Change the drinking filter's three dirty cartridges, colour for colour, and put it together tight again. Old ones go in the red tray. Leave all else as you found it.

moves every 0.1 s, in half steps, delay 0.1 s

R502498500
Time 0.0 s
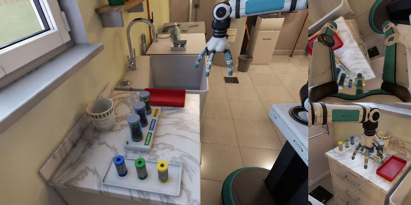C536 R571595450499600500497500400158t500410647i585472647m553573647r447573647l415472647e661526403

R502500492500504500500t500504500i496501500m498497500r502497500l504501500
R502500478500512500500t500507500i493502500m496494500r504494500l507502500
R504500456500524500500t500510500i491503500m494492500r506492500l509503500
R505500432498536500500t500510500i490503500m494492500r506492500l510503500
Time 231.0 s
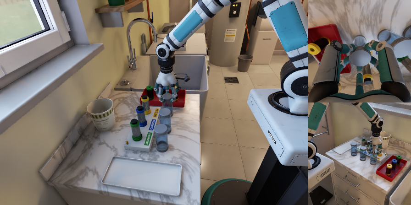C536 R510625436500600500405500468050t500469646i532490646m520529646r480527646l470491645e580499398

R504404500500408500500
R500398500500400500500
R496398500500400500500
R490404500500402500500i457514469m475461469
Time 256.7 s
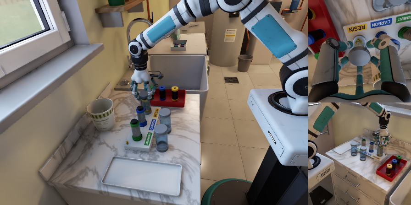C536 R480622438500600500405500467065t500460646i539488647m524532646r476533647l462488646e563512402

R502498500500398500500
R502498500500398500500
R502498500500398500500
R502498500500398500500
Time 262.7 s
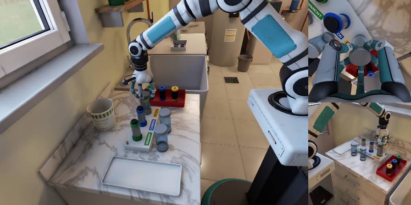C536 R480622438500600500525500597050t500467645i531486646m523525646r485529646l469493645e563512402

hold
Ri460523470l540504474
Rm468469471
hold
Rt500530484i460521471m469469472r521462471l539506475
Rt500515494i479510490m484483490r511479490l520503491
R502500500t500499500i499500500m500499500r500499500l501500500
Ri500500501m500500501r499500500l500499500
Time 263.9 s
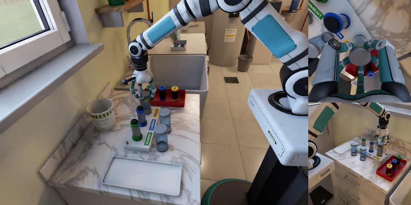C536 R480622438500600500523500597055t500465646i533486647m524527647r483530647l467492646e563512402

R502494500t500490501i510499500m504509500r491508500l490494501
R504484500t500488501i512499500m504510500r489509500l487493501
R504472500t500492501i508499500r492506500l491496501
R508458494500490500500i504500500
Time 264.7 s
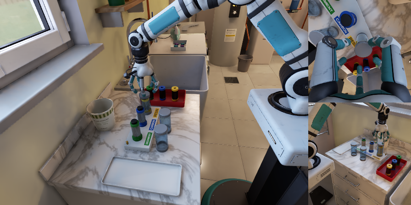C536 R483611435500600500503500600080t500452647i545485647m528538646r472539646l455486647e569506398

R540500454500404500500
R542514454500402500500
R542520452500402500500
R544522452500400500500
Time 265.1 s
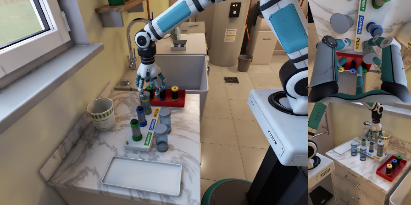C536 R491610425500600500437500578080t500452647i545485647m528538646r472539646l455486647e576500393

R544524452500400498500
R542524454500404498500
R538522458498410500500
R532516466498428500500
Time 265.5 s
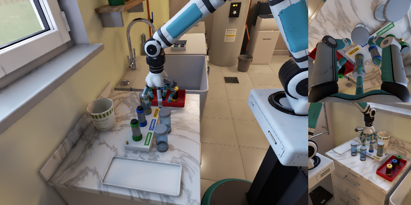C536 R500616414500600501401500514080t500452647i545485647m528538646r472539646l455486647e581496389

R524510476500450500500
R514504488500470500500
R506502496
hold
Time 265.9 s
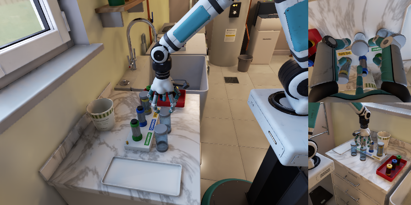C536 R505619408500600500404500473080t500452647i545485647m528538646r472539646l455486647e584495387

hold
hold
hold
hold
R502498504
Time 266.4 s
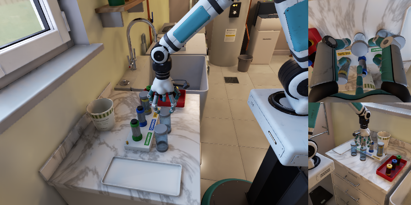C536 R505619408500600500404500472080t500452647i545485647m528538646r472539646l455486647e583495387

hold
hold
R504500500t500501500l501500500
R502510500t500504500i496501500m498498500r502497500l504501500
R500522500t500505500i495502500m497497500r503496500l505501500
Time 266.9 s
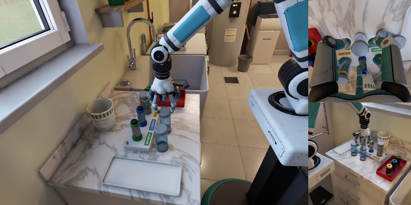C536 R505619408500600500404500472080t500452647i545485647m528538646r472539646l455486647e583495387

R500534500t500505500l505501500
R502542500t500505500i495502500m497497500r503496500l505502500
R504536500t500505500i495502500m497497500r503496500l505502500
R504522500t500505500i495502500m498497500l505502500
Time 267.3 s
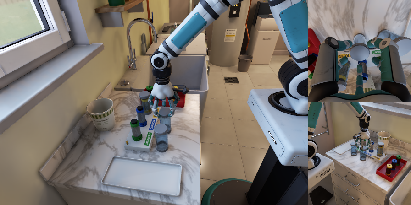C536 R505626408500600500404500472070t500458647i540487647m526535646r475535646l460487647e579497388

R504508502t500505500i495501500m498496500r503496500l505502500
R502500502t500505500i495501500m498496500r503496500l505502500
Rt500505500i495501500m498497500l505502500
Rt500505500i495502500m497497500r503496500l505501500
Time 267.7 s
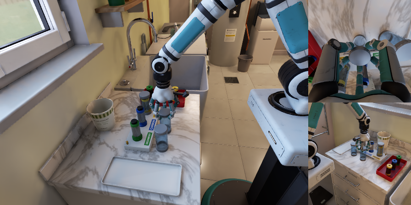C536 R505630408500600500404500472059t500464647i534489647m523531646r478531646l466489647e577498388

Rt500501500i500500499m497497501l501500500
Rt500502499i497501499m499499500r501499500l503500499
Rt500514494i480506491m490485493r511485492l520506491
Rt500527486i464511480m480472481r520472481l535511479
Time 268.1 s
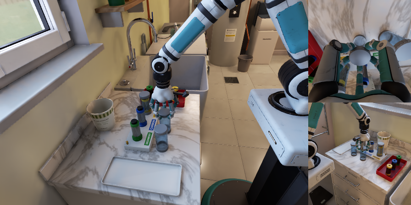C536 R505629408500600500404500472055t500466647i533489647m521529647r479529647l467490647e577498388

Rt500534480i456514469m474464471r526464470l543514468
Rt500532481i457514470r525465472l542513470
hold
hold
R502484500500490500500
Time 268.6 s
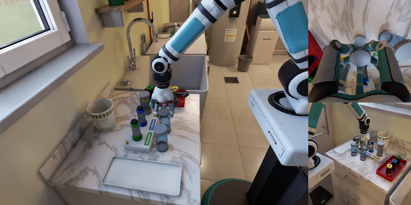C536 R505630408500600500404500472051t500469646i531490646m520529646r480528645l470491645e577498388

R502466500500476500500
R502442502500450500500
R504420502500424500500
R504406502500408500500
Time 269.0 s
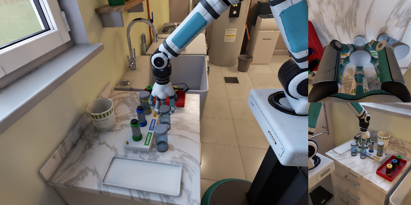C536 R505623408500600500412500453051t500469646i531490646m520529646r480528645l470491645e581496387

R502400500500400500500
R498400502500400500500
R492406502500400500500
R474416506500402500500t500531482m476464472l541513472
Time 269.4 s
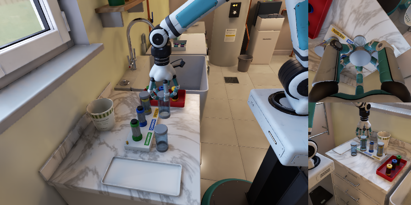C536 R505601408500600500466500406051t500469646i531490646m520529646r480528645l470491645e592491384

R454428512500406500500
R434452516500408498500
R422474519500408500500
R420500519500408500500
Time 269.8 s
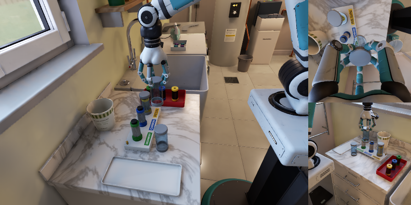C536 R495586410500600500537500407051t500469646i531490646m520528646r481528645l470491646e588493385

R424520517500412500500
R442524514500430502500
R462518510500450502500
R484508504500474502500
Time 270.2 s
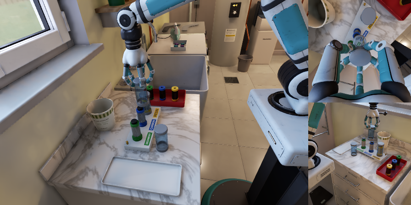C536 R478589414501600500585499448051t500469646i531490646m520528646r481528645l470491646e574501389

R498500502500492502500
hold
R502498500
R502500500
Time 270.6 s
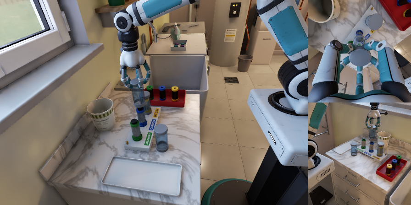C536 R476590415500600500591500458051t500469646i531490646m520528646r481528645l470491646e571502389

R502514500
R502530502
R502552502m476463471l541512472
R502570502
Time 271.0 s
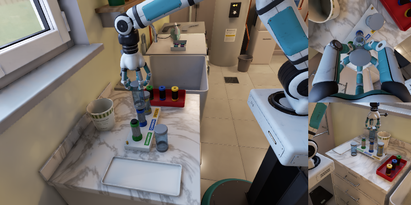C536 R475594415500600500591500458051t500469646i531490646m520528646r481528645l470491646e570503390

R502580500
R502578500
R504566500
R504550500
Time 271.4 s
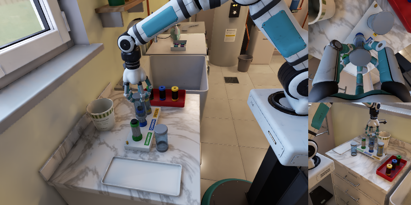C536 R475611415500600500591500458051t500469646i531490646m521528646r481528645l470491646e566507391

R504534500
R502522502
R502510502500508500500
R504502500500520500500
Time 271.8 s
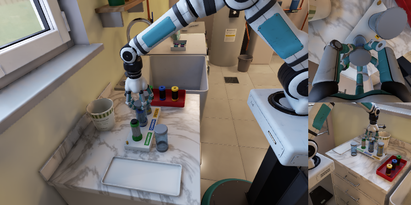C536 R475620415500600500591500458050t500469646i531489646m520528645r481527645l470491646e563509392

R506502500498542500500
R506502500498564500500i458516470r524465473
R504502500500584500500
R504502498500598500500
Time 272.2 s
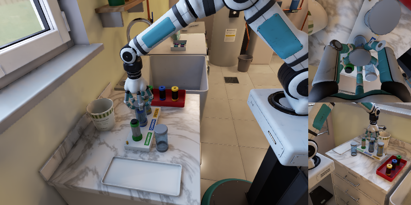C536 R475620415500600500574500433050t500469646i531489646m521528645r481527645l470491646e563509392

R504502498498604500500
R504502498498606500500
R504502498498606500500
R504502498500604500500
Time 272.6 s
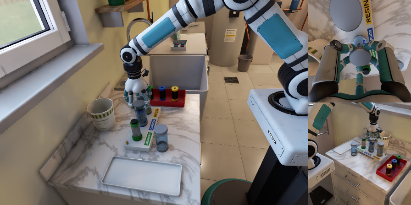C536 R475620415500600500507500400050t500469646i531490646m520528645r481527645l470491646e562509392

R504502498500604500500
R504502498500606502500
R502502498500606502500
R502502498500606500500
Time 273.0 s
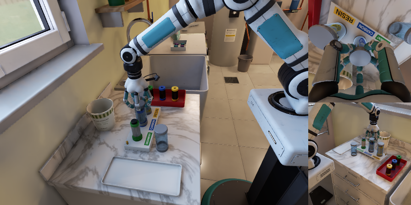C536 R475620415500600500434500425050t500469646i531490646m520528645r480527645l470491646e563509392

R502502498500606500500
R500502498500606502500
R500502498500604502500
R500502498500604500500
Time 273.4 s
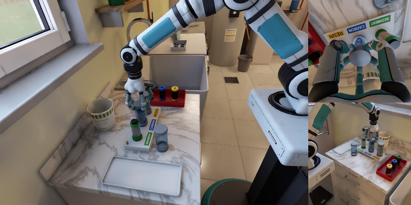C536 R476620415500600500400500495050t500469646i531490646m520528645r480527645l470491646e562509392

R500502498500606500500
R500502500500606500500
R500502500500606500500
R500502500502606500500
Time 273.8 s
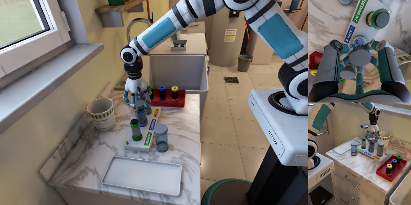C536 R476620415500600499427501568050t500469646i531490646m520528645r480527645l470491646e562510392

R500502500502604500500
R500502502500604500500
R502502502500606500500m477463471l541513473
R502502502500606500500
